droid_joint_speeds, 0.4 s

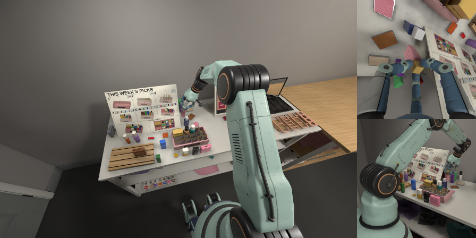R joints 8 41 72 29 62 -106, 600 12 120, 5 41 -91, 12 90 41, 18, tips 0 -17 146, 16 8 146, -15 8 146. Torso joints 249. Base. Camera 49 191 693, 62 -16 -77, -25 -97 0

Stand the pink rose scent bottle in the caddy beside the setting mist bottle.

[0.13, -0.49, 0.47, -0.02, 0.13, -0.21, 0.97, 0.000, 0.000, 0.000, 0.000, 0.000, 0.000, 0.000, 0.000, 0.000, 0.000, 0.000, 0.000, 0.000]
